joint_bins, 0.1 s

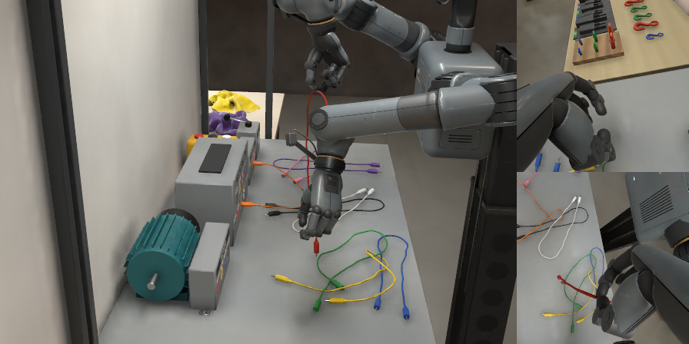R joints 124 6 -79 45 -48 107 27, 396 233 435, 24 37 -90, -70 -57 -42, 0, tips 18 36 109, 24 49 110, 6 45 63, -14 43 56. L joints 88 120 -100 123 -112 79 -40, 410 471 201, 37 -6 -93, 29 -94 18, 9, tips 17 -28 107, 26 -64 109, 6 -44 75, -13 -40 66. Torso joints 728. Base. Camera 388 1640 847, 9 -91 -40, -99 -11 1

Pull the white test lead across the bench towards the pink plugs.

128 128 128 128 128 128 128 0 128 128 128 128 128 128 128 128 128 128 128 128 128 128 128 128 128 128 128 26 128 128 128 128 128 128 128 128 128 128 128 128 128 128 128 128
